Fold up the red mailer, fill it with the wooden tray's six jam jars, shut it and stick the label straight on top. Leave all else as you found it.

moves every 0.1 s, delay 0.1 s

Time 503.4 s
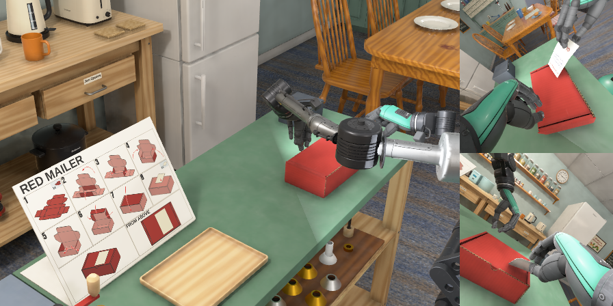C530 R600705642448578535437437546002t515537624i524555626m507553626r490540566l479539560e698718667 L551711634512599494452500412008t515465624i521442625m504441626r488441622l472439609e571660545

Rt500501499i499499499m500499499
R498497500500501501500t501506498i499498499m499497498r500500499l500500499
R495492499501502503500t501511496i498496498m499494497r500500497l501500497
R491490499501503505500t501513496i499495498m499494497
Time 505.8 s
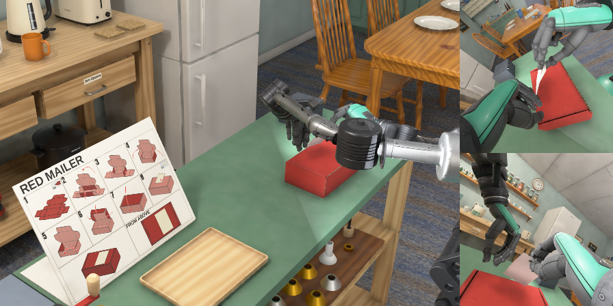C530 R574700642438562548460422549000t515540624i524551625m506550625r490542556l478542551e677720656 L550711634512599493452500412008t515465624i521442625m504442626r488441622l472439609e571660546

R498505502506491495500
R499507502505493496500
R501510500504495497500t500512496r500501500
R503512497503497498500
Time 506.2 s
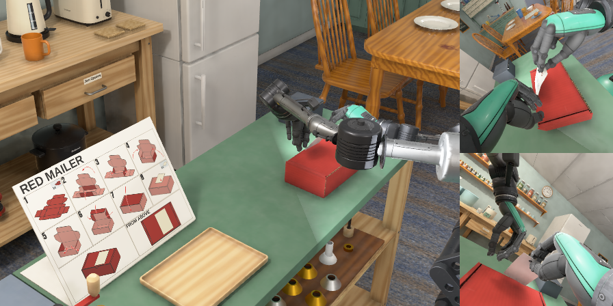C530 R573703642437562547451421538000t515540624i524551625m506550625r490543556l478542551e681718661 L550711634512599493452500412008t515465624i521442625m504442626r488441622l472439609e571660546

R505514495501498499500
R506515495
R507515494
R507515494
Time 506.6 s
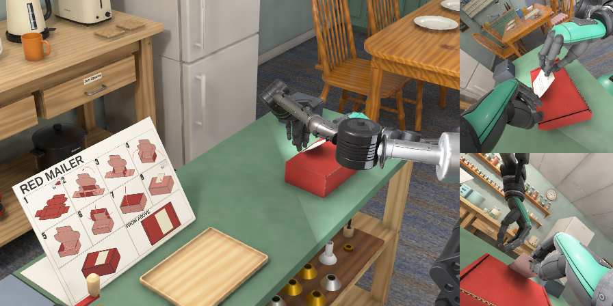C530 R575709641436562546450422536000t515540624i524551625m506551625r490543556l478542551e684720661 L550711634512599493452500412008t515465624i521442625m504442626r488441622l472439609e571660546

R507516494e506502500
R506515495
R504510497
hold
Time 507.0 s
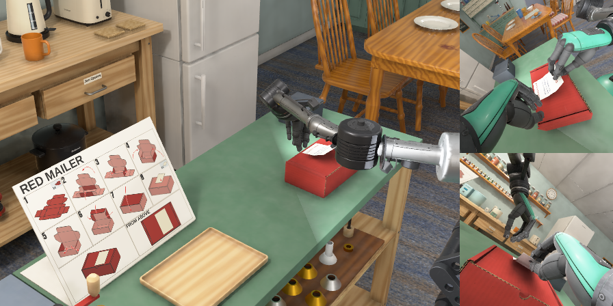C530 R578715638436562546450421536000t515540624i524551625m506551625r490543556l478542551e687721660 L551711634512599493452500412008t515465624i521442625m504442626r488441622l472439609e571660546

hold
hold
L512503511501500502500
L524506522502500503500
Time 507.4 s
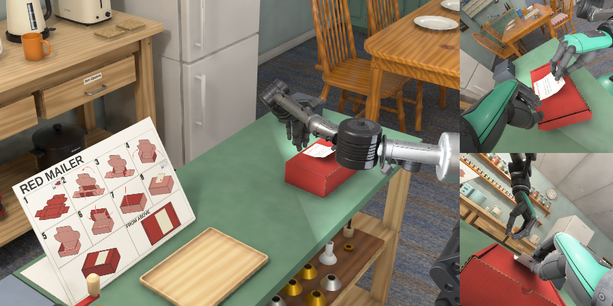C530 R578715638436562546450422536000t515540624i524551625m506551625r490543556l478542551e687721660 L551711634512599493452500412008t515465624i521442625m504442626r488441622l472439609e572661546

L530508525503500504500
L527510523503500505500e501499506
L522513518503500505500
L516514513503500504500
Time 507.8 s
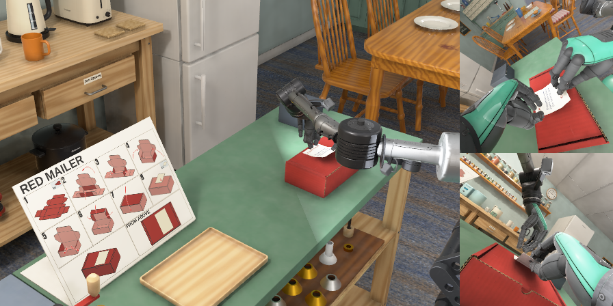C530 R578715638436562546450422536000t515540624i524551625m506551625r490543556l478542551e687721660 L562715645505600497451500413008t515465624i521442625m504442626r488441622l472439609e572661549

L510514507502500503500
L506513504
L502508502
hold
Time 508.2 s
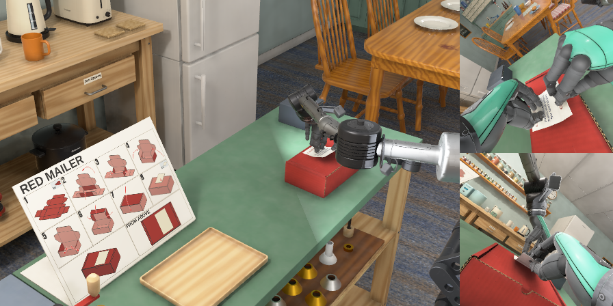C530 R578715638436562546450422536000t515540624i524551625m506551625r490543556l478542551e687721660 L566720648502600499452500412008t515465624i521442625m504442625r488441622l472439609e572663549

hold
L500502499
L500504499
L500505500i500499501m501499500
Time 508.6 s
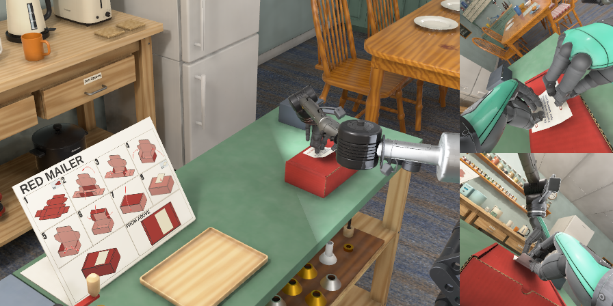C530 R578715638436562546450422536000t515540624i524551625m506551625r490543556l478542551e687721660 L566720648502600499452500412008t515465624i521442625m504442625r488441622l472439609e572663549

L500506500
L500506499t499500500
L500506499m500498501
hold
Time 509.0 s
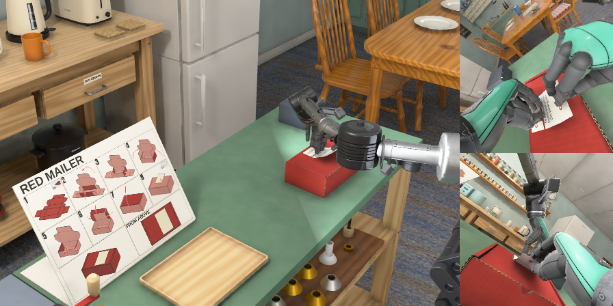C530 R578715638436562546450422536000t515540624i524551625m506550625r490543556l478542551e687721660 L566721648502600499452500412007t516465625i521443625m505442625r488441622l472439609e572663549

Li500498501
Lm499498501
Rt499512495i498494497 Li500497500
hold
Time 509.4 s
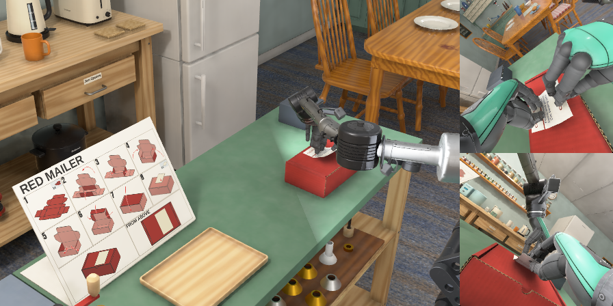C530 R578715638436562546450422536000t515540624i524551625m506550625r490543556l478542551e687721660 L566721648502600499452500412008t515465625i521443625m504442625r488441622l472439609e572663549

Rt499506498i499497499m500497499 Lm500498501
Rt501500500i501500500m500499500
Rt500499500i500501500m500501500 Lm500498502
Rt500498500i500502500m500502500 L500506499500500500500
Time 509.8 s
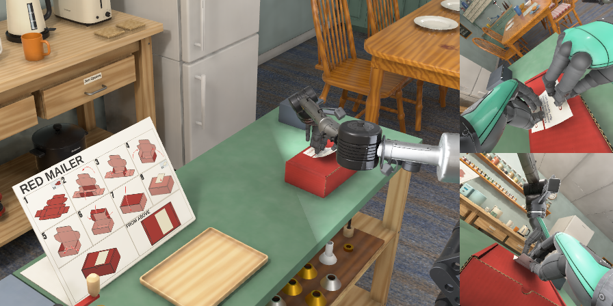C530 R578715638436562546450421536000t515538624i524552625m506551625r490543556l478542551e687721660 L566721648502600499452500412009t515465625i521441625m504442625r488441622l472439609e572663549

Rt500498500i500503500m500503500 Lm500497502
Rt500497500i500503500m500503500
Rt500491500i500510500m500510500r500498503l500499503 Lt499500499i500501500
Rt500488500i500511500m500511500r500497504
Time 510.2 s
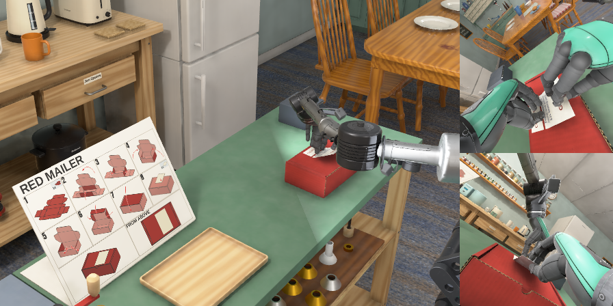C530 R578715638436562546450422536007t515534624i524556625m506556625r490543557l478541551e687721660 L566721648501600500452501412009t515465624i521440625m504442625r488441622l472439609e572663549

Rt500489500r500498507l501498506
Rt500492499l501499503 Li500501500m500496502
Rr500499503 Lt500498500i500501500m500499501
Rt500498500r500500502l500500502 Lt501494499i500503499m500501500
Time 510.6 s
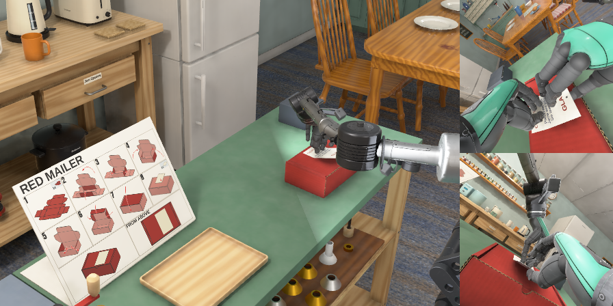C530 R578716638436562546450421536027t515523624i524565625m506564625r490540563l479540556e687721660 L566721649502600500452501412008t515465624i521441625m504443625r488441622l472439609e572663549

Rt499500500r500500502 Lt501490497i500505498
Rt499501500r500500502 Lt501494498i500503499r500506500l500506500
R504499497t500502500r500500502l500500502 L500506499
R510500492t500503500r500500501 Lt500506502i500496502m500497502r500499500l501499500
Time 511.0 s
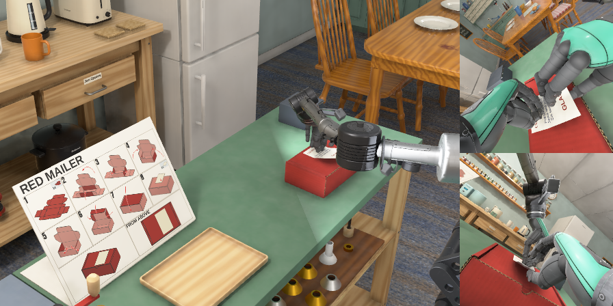C530 R579715638436562546450421536026t515523624i524565625m506564625r490540566l478539558e687721660 L566721649502600500452501412000t516459622i521446624m504446623r488445622l472444609e572664549

R515499489l501500501 Li500494502m500495502r500497500
R517498490500498499500t500502500 Lt499507502m500493503r500495500
R516499498499496497500t500503500 L499505499t499507502i500493502r500498500l500498500
R516498506497494496500t500503500 Lt499507502i501494502m499494503
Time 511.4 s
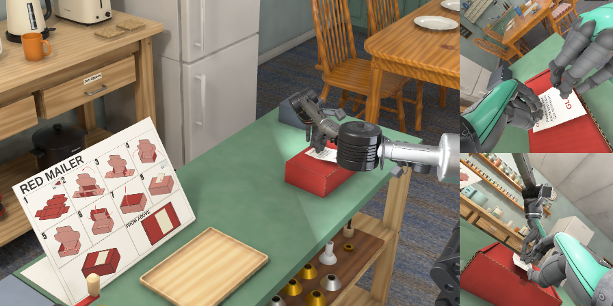C530 R585715634436563544447423535023t515526624i524565625m506564625r490540566l479539559e692722661 L566721648502600500452501412003t516462623i521443625m504444624r488441622l473439609e572663549

R516496513497492495500e524484525 Li501494502m499494503
R517495517497489494500e528477531 Lt498507502m499494503
R517495521496488493500e532471533 Lt498506502m500494503
R516495523496488492500e533466533 Li500495502m500494503
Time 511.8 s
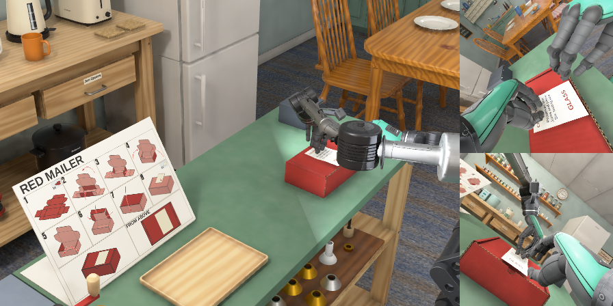C530 R593713641437571531436429530021t515528624i524565625m506565625r490540566l479539559e703713673 L566721648502600500452501412007t516464624i521442625m504442625r488441622l473439609e572663549

R514494527496489492500e533458532 Lt498506502m500494503
R513494532496489491500 Lm500494503
R513494537496489490500 Lt498506501
R512494540497489489500 Li500496501
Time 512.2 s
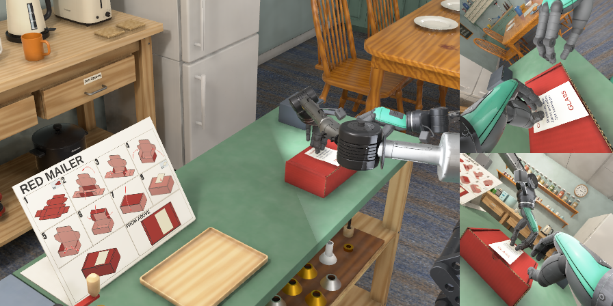C530 R600711655444581516421442520021t515528624i524565625m506565625r490540566l479539559e717693686 L566721648502600500452501412008t515464625i521441626m504442625r488441622l473439609e572663549

R511494542497489489500
R510493544497490489500 Li500496500m500494502
R509491547497492488500
R508489550497494486500
